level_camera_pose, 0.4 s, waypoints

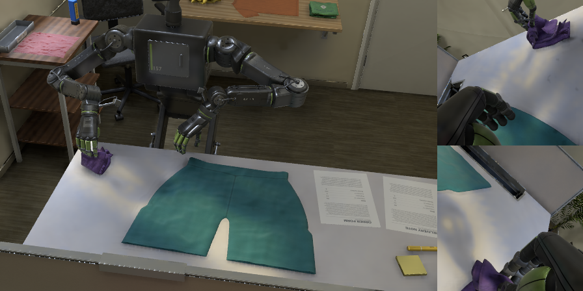R -420 1197 1539, 2 99 -13, 4 -13 -99, 1, tips 17 38 124, 21 55 127, 3 52 127, -12 47 121, -27 49 109. L -67 1141 1528, 1 100 -1, 91 0 42, 49, tips 15 -15 124, 21 -79 125, 4 -79 125, -12 -79 122, -27 -81 110. Base. Camera 2027, 2 60 80, 100 -4 0
R395799635502599487504487401001t500500500i500500500m500500500r500500500l500500500 L483785632501600499591500542049t500500500i500500500m500500500r500500500l500500500 B500500500

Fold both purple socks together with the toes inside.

R396802629501600499490499401000t506548468i497468483m503483490r500501500 L483785632500600499591500542049t500501500l500501500
